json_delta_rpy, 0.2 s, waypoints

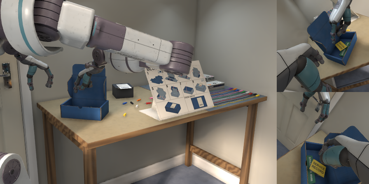R 576 -89 135, 7 1 -100, 48 87 4, 0, tips 45 98 116, 41 137 149, 7 49 85. L 522 152 173, 0 0 -100, -86 51 0, 74, tips 21 -11 153, 30 -105 155, 6 -106 155. Base. Camera -807 -721 557, 93 24 -26, 25 -97 1

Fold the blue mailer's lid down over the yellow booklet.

{"right": {"position": {"x": -9.1, "y": -11.8, "z": -3.4}, "rotation": {"roll": -0.3, "pitch": -2.0, "yaw": 2.3}, "thumb": {"thumb_x": 0.1, "thumb_y": -1.8, "thumb_z": 1.4}, "index": {"index_x": 0.0, "index_y": -0.8, "index_z": 0.4}, "middle": {"middle_x": 0.0, "middle_y": 1.4, "middle_z": -4.7}}, "left": {"position": {"x": 20.0, "y": -6.6, "z": 1.5}, "rotation": {"roll": 1.4, "pitch": 3.8, "yaw": 2.8}, "grip": 0.70, "thumb": {"thumb_x": 0.0, "thumb_y": 5.5, "thumb_z": 0.0}, "index": {"index_x": 0.0, "index_y": -5.5, "index_z": 0.0}, "middle": {"middle_x": 0.0, "middle_y": -5.5, "middle_z": 0.0}}, "base": {"forward": -0.1, "left": -0.1, "turn_left": 0.0}}
